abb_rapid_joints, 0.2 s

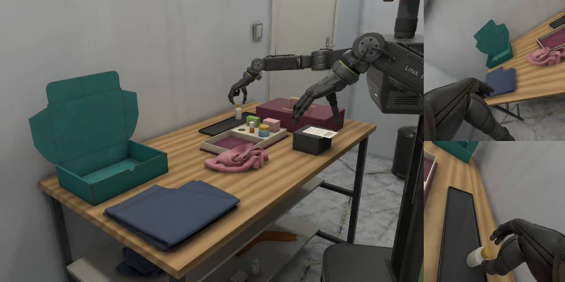R joints 67 52 -66 61 82 -51 -11, 654 -390 893, 0 0 -100, 97 26 0, 38, tips 13 14 104, 20 65 106, 5 65 106, -9 34 56, -18 33 50. L joints -66 68 95 125 90 -81 14, 345 452 1087, 0 0 -100, -100 0 0, 81, tips 13 10 103, 18 -89 104, 3 -90 105, -11 -90 102, -24 -88 86. Torso joints 699. Base. Camera 420 1355 1376, 19 -91 -36, -98 -20 -3
T_ROB_R: MoveAbsJ [67.3,51.5,-66.3,60.8,81.9,-51.5,-10.7], vmax, fine, tool0;
T_ROB_R: g_MoveTo 38.4;
T_ROB_R: Set_thumb [12.9,13.7,104.5];
T_ROB_R: Set_index [20.2,64.7,105.7];
T_ROB_R: Set_middle [5.3,64.7,105.6];
T_ROB_R: Set_ring [-8.6,34.1,55.5];
T_ROB_R: Set_little [-18.2,32.7,50.2];
T_ROB_L: MoveAbsJ [-65.7,68.4,94.8,125.3,89.8,-81.3,13.9], vmax, fine, tool0;
T_ROB_L: g_MoveTo 80.6;
T_ROB_L: Set_thumb [12.6,10.4,103.3];
T_ROB_L: Set_index [17.7,-89.1,104.2];
T_ROB_L: Set_middle [3.3,-89.5,105.2];
T_ROB_L: Set_ring [-10.5,-90.1,102.1];
T_ROB_L: Set_little [-23.7,-87.9,85.7];
Set_torso [699.1];
Set_base [0.0,0.0,0.0];

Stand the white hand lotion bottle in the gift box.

T_ROB_R: MoveAbsJ [65.6,51.4,-66.3,60.8,81.3,-49.3,-10.9], vmax, fine, tool0;
T_ROB_R: g_MoveTo 38.6;
T_ROB_R: Set_thumb [13.0,13.1,104.5];
T_ROB_R: Set_little [-18.0,32.6,50.3];
T_ROB_L: MoveAbsJ [-65.7,68.3,94.8,125.3,89.8,-81.3,13.8], vmax, fine, tool0;
Set_base [-0.1,0.0,0.0];
